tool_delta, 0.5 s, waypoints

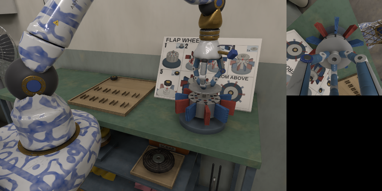R 205 255 621, 2 100 0, -100 2 -2, 29, tips 0 -22 146, 19 11 146, -20 11 146. Base. Camera 411, -2 43 90, 100 5 0

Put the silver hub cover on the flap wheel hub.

R500500505500500500485t500516493i480490490m520487489 B500500500
